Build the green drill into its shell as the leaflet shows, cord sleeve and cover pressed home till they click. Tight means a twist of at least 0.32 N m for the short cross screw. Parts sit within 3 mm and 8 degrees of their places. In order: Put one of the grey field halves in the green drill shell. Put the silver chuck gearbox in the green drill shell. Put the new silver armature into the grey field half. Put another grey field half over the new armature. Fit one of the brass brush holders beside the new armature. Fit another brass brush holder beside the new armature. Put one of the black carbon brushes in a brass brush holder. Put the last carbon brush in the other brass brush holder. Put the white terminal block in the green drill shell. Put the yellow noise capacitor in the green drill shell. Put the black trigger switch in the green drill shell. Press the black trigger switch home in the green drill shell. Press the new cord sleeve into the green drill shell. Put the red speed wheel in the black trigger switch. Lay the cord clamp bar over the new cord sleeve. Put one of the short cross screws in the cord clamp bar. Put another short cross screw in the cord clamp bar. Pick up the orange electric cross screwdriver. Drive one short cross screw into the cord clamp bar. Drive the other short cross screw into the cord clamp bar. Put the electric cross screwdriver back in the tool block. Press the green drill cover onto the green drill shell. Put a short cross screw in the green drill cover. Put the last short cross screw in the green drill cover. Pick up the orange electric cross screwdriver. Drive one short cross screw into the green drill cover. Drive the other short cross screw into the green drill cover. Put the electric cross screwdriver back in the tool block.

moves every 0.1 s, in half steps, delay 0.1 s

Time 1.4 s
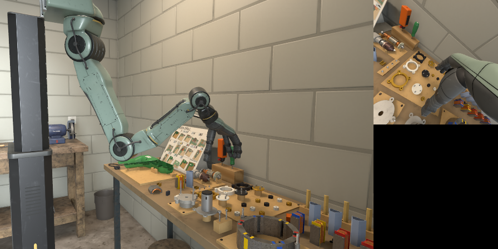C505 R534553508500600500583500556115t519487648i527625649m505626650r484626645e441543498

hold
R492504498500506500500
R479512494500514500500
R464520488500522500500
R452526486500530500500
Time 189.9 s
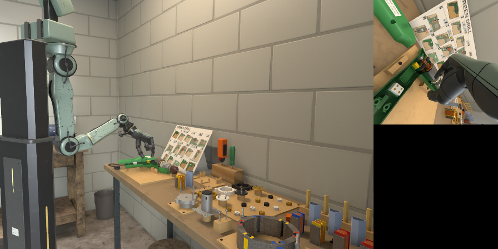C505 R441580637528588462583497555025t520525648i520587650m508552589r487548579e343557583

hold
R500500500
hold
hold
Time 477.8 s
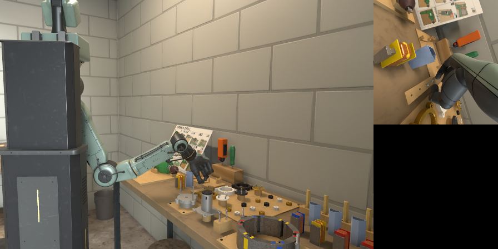C505 R524599561541591488542494590009t523537629i524576630m508553589r486549579e413578527

R498522500
R500512500
hold
hold
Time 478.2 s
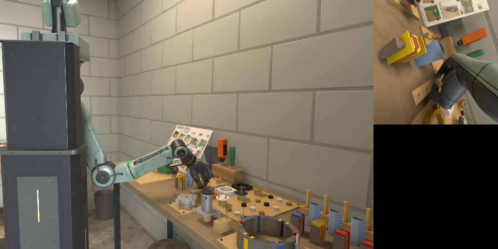C505 R524604561541590488542493590009t523537629i524576630m508553589r486549579e411578527

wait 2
Rt500504500i500497500
Rt500506500i500495500
hold
Ri501495500
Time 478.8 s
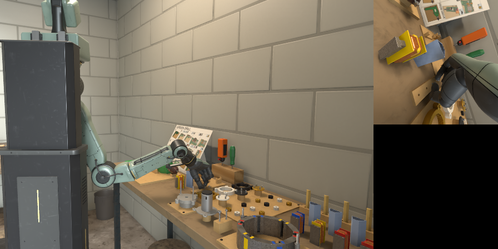C505 R524604561541590488542493590003t523541629i524573631m508553589r486549579e411578527

Ri501495500
Rt500502500i501495500
Rt499503500i500495500
Rt499504500i500495500
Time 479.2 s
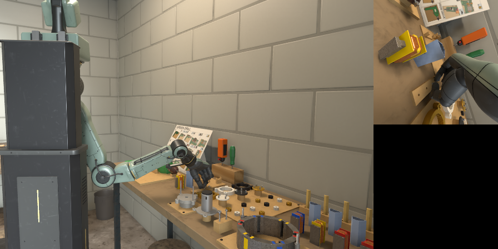C505 R524604561541590488542493590000t523544629i525567631m508553589r486549579e411578527

Rt500501500i500499500
Rt501501498i501498498m500500499r500500499
Rt501502498m500500497r500500497
Rt500503498i500497498m500500496r500500496
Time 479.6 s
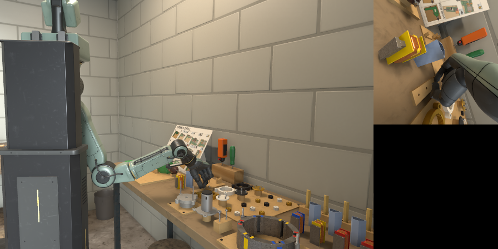C505 R524604561541590488542493590000t522544629i525566631m508553589r486549579e411578527

Ri500497499m500500496
Rt500503499m500500497r500501497
hold
hold
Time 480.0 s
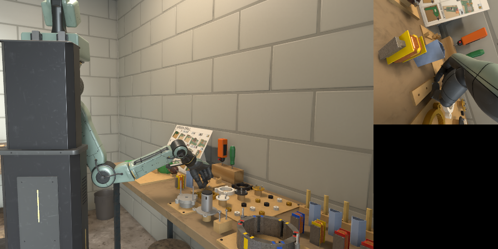C505 R524604561541590488542493590000t522544629i525566631m508553584r486549574e411578527

R498484500
R497466504
R493452525
R485446550
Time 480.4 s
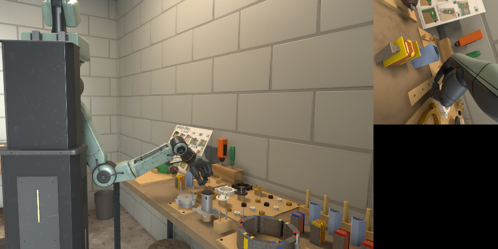C505 R524599562541590488542493590000t522544629i525566631m508553584r486550574e412578527

R479442569
R475442581
R472446584
R472448584
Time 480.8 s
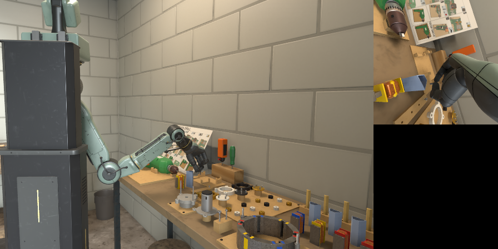C505 R519586578541590487542494590000t522544629i525566631m508553584r486550574e414577533

R470450586
R464454586
R459460588
R455466589
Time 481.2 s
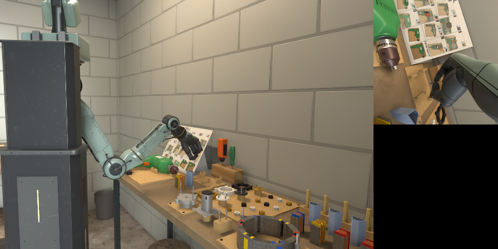C505 R511576597541590487542494590000t522544629i525566631m508553584r486550574e417574542

R451470588502498500500
R447476587
R445480587
R445482587
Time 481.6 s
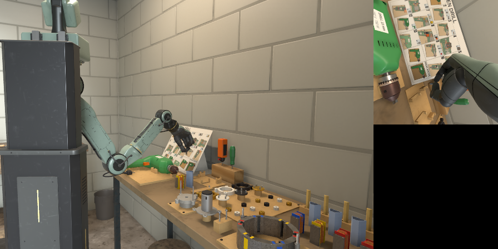C505 R500570616541591488542493591000t522544629i525566631m508553584r486550574e415572552

R442486584
R438492583
R434496580
R433504578
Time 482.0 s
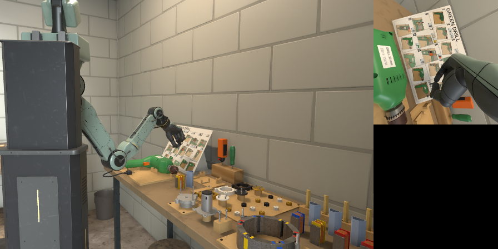C505 R487567635541590488542493591000t522544629i525566631m508553584r486550574e411570562

R429512575
R428516573
R425522568500500500500
R425526564
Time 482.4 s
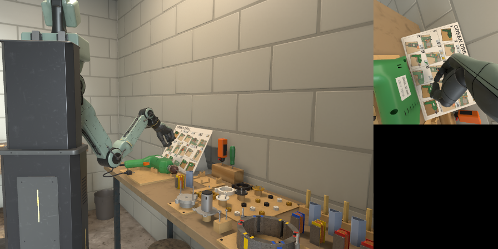C505 R471570652541590488542493591000t522544629i525566631m508553584r486550574e404569569

R428526561
R436524554
R458524536
R480524516
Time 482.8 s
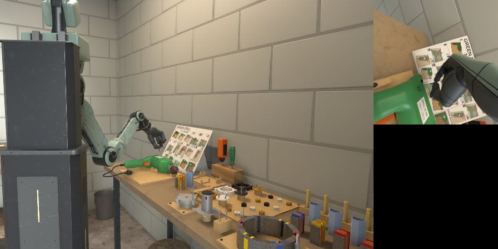C505 R456576664541590488542493591000t522544629i525566631m508553584r486550574e396568574

R495516505
hold
hold
hold
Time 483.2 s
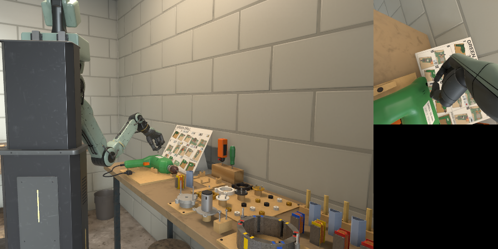C505 R455578665541590488542493591000t522544629i525566631m508553584r486550574e395569574

hold
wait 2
R496508499503500507500
R492518500503500513500
R494522499502500509500
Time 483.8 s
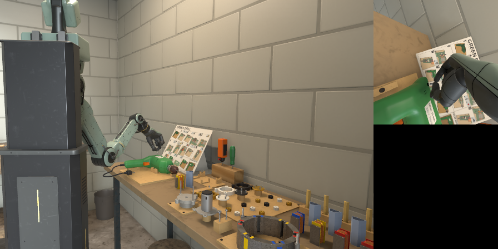C505 R454580665538592489542494591000t522544629i525566631m508553584r486550574e395569573

R500522498501500504500
R502520498
R502520498
R502514498
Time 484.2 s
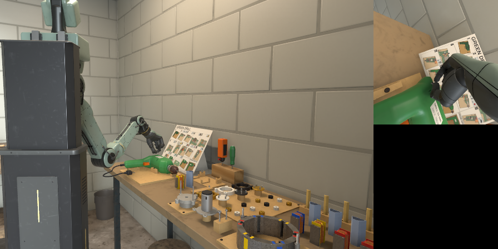C505 R453584665535593490542494590000t522545628i525565630m508553583r486550574e395570572

Rm500500499r500500499
hold
hold
hold
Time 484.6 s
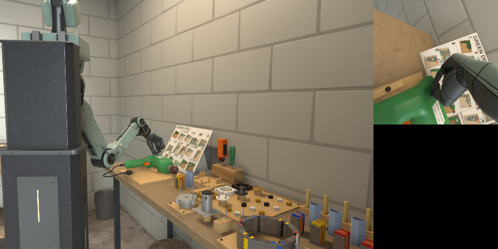C505 R454585665535593490542494590000t522546628i525563630m508553583r486550573e395570571

Ri500501500r500500501
Rt500496500i499505500m500500502r500499503
Rt500492501i498510501m500500506r500499506
R500500500t500491501i498511501m500500506r500499506
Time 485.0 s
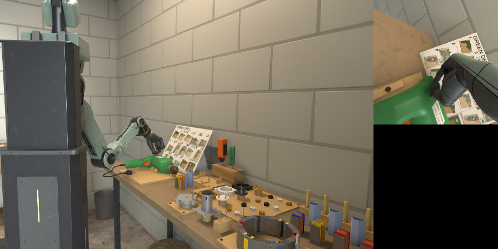C505 R454585665535593490542494590000t522545628i525567630m508553584r486549575e395570571

Ri499507500m500499504
Rm499500502
hold
hold
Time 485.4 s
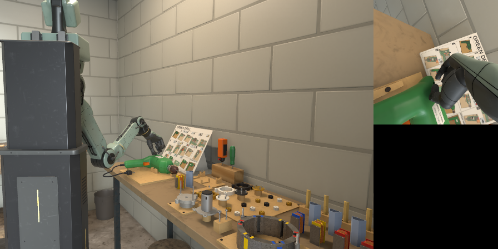C505 R454585665535593490542494590007t522538628i524575630m508552589r486548580e395570571

Rt500498500
hold
hold
Rt500500501
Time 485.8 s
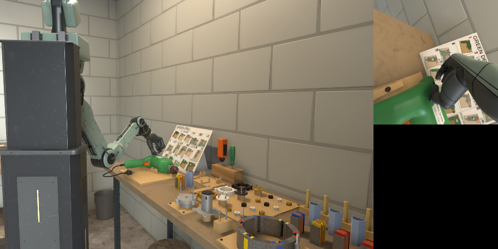C505 R454585665535593490542494590009t522536628i524576630m507553590r486548580e395570571

Rt500501500
hold
hold
R500486500
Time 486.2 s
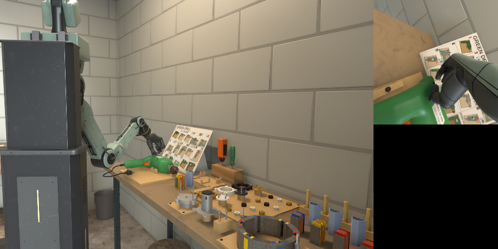C505 R454585665535593490542494590008t522537628i524576630m507553590r486548580e395570571

R503472495t500499500i500501500
R517472479
R531484459500498500500
R548496438500496498500
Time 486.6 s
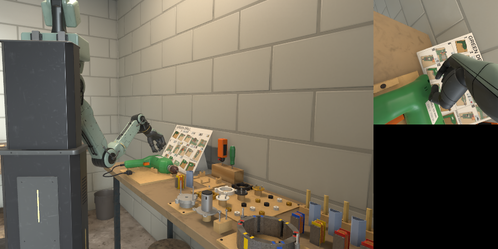C505 R456580662535593490542494591009t522536628i524576630m507553590r486548580e396570571

R559504422498496498500
R562506417498496498500
R562504417498496498500
R564506417498496500500
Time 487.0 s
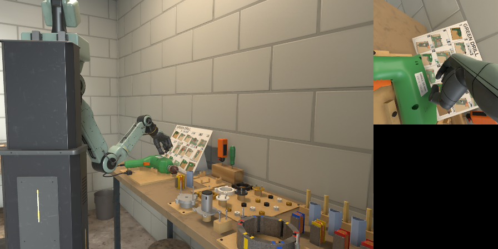C505 R469581645537593491539494592009t522536628i524576630m507553590r486548580e400574562

R564506417498496500500
R562506417498496498500
R562506417
R562506417500496498500
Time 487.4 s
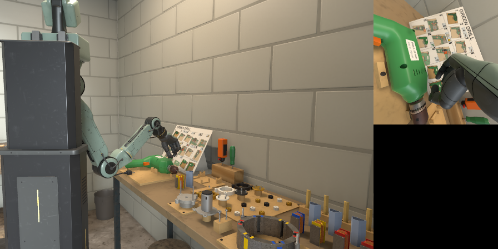C505 R483582627538592492535494593009t522536628i524576630m507553590r486548580e404576552

R562504417498496498500
R562506417498496498500
R562506419
R562506417498498500500
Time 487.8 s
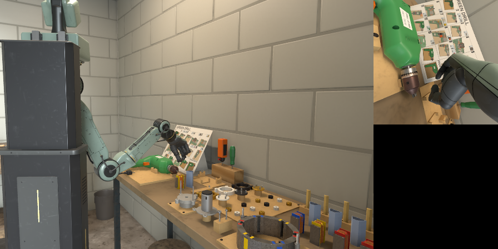C505 R497583608539592493532493594009t522536628i524576630m507553590r486548580e408577544

R562506417498496498500
R562506419498496498500
R564504417498496498500
R564504417498496498500
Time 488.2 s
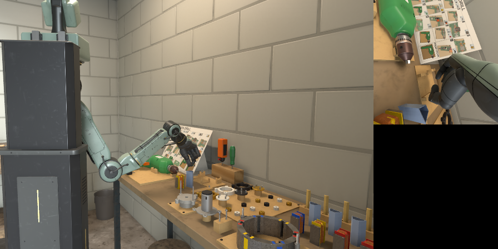C505 R512584590541591494529494595009t522536628i524576630m507553590r486548580e414576538

R562506419
R559506420500496498500
R554506426
R542502443498498498500
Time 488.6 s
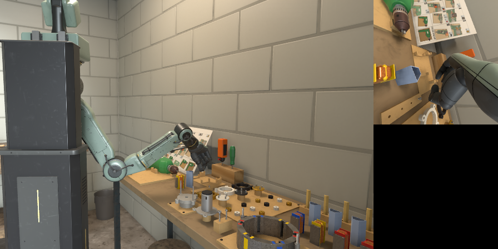C505 R525586572542591495526493596009t522536628i524576630m507553590r486548580e422573531

R526502465
R512500484
hold
hold
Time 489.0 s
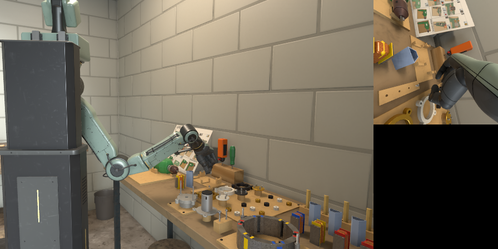C505 R531586565543590495525494597009t522536628i524576630m507553590r486548580e426571528

hold
hold
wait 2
R500512500
R498528500
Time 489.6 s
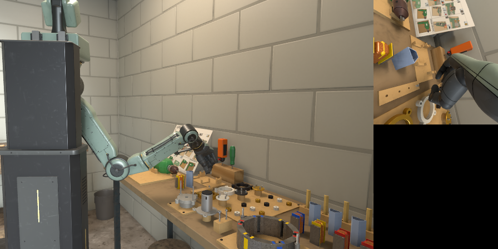C505 R531586565543590495525494597009t522536628i524576630m507553590r486548580e426571528

R498546500
R500558500
R500556500
R498544500
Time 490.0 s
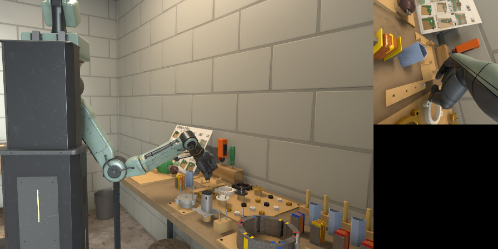C505 R530596565542590495525494597009t522536628i524576630m507553590r486548580e423573528

R498530500500500500500
R500522500
R500512500
hold
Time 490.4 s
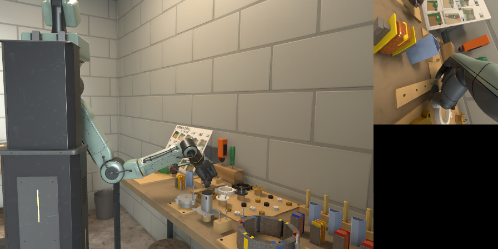C505 R530603565542590495525494597009t522536628i524576630m507553590r486548580e421574528

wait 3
Rt500503500i500497500
Rt500505500i500495500
hold
Ri500495500
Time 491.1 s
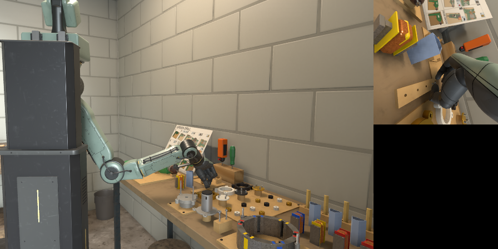C505 R530604565542590495525494597006t522539628i524574630m507553590r486548580e420574528

Ri500495500
Rt500501500i500495500
Rt500503500i500495500
Rt500504500i500495500
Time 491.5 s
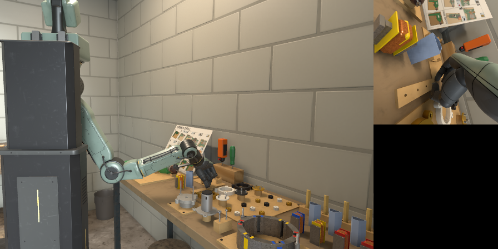C505 R530604565542590495525494597000t522541628i524569631m507552589r486548580e420574528

Rt500504500i500495500
Rt500504500i500496500
Rt501501499i501498498m500500499r500500499
Rm500500497r500500497
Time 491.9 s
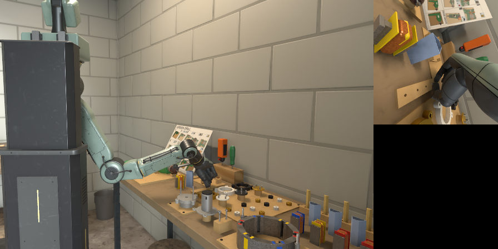C505 R530604565542590495525494597000t522544629i525565632m507552589r486548580e420574528

Rm501500496r500500496
Rt500502498m501500496r500500496
Rm500500496r500501497
hold
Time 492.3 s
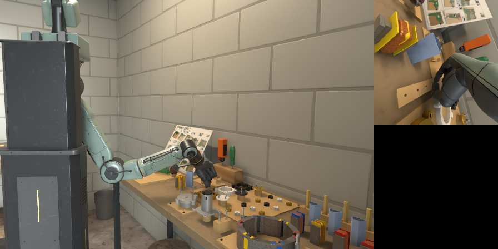C505 R530604565542590495525494597000t522543629i525565630m508553585r486548576e420574528

hold
R500484500
R495464503
R480448518500496500500
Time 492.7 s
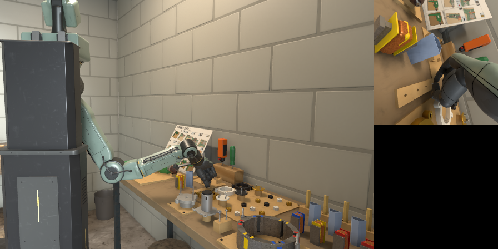C505 R530603565542590495525494597000t522543628i525565630m508553583r486549574e421574528

R460442537500494500500
R444440552500492500500
R436444560500492502500
R431452565500490502500
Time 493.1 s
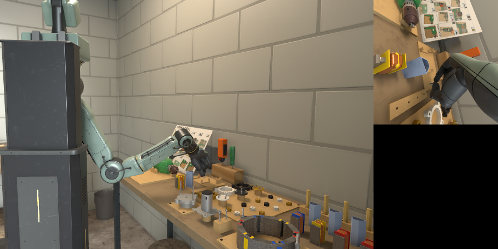C505 R522590572543590496521494597000t522543628i525565630m508553583r486549574e419575530

R428458569502490500500
R426470570502490500500
R422480572500488502500
R421488573500488502500
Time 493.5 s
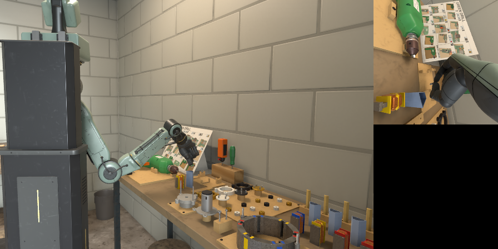C505 R506581587543590500514493599000t522543628i525565630m508553583r486549574e414577535

R421492573500490502500
R422494572500490500500
R422494572502488500500
R422494572502488502500
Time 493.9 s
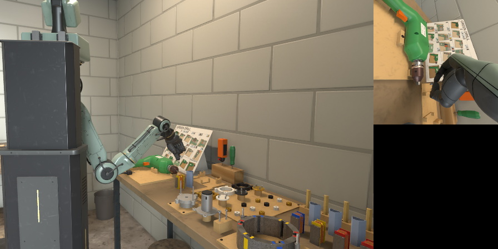C505 R489579604543590502506494600000t522543628i525565630m508553583r486549574e407578539

R424492572500488502500
R423494574500488500500
R424494572502488500500
R427494566502490500500
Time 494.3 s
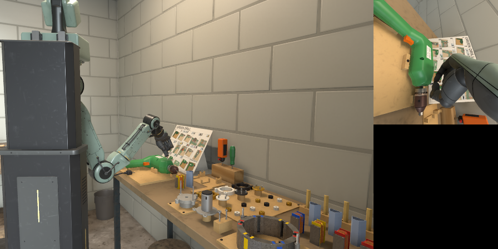C505 R471577620542590506498495600000t522543628i525565630m508553583r486549574e401579544

R435496558502492500500
R457506538502494502500
R480516518500496502500
R494512507
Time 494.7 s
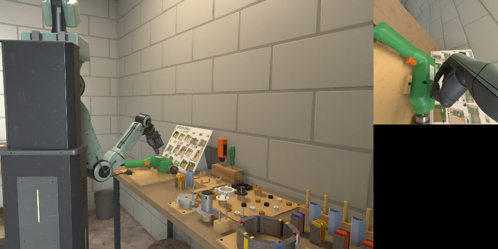C505 R458577633542590509492494599000t522543628i525565630m508553583r486549574e397579548

R500504502502498500500
hold
hold
hold
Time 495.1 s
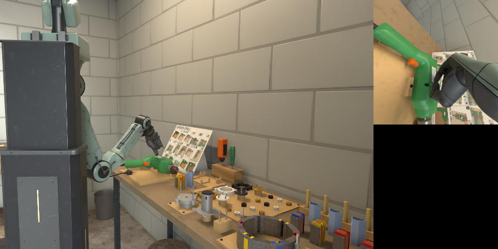C505 R457579634541591510490494599000t522543628i525565630m508553583r486549574e396580547

hold
Rt502502499i500499500r500500499
hold
hold
R502508500501500506500t500502499i500498499
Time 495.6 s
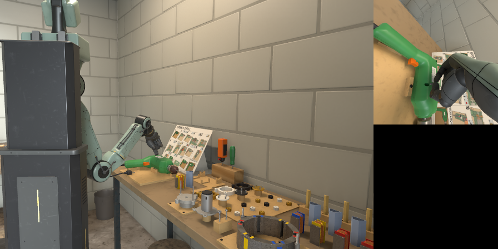C505 R457579634541591510490494599000t523544628i525565631m508553583r486549574e396580547

R504516501503500513500
R504520501
R502520498
R500518498
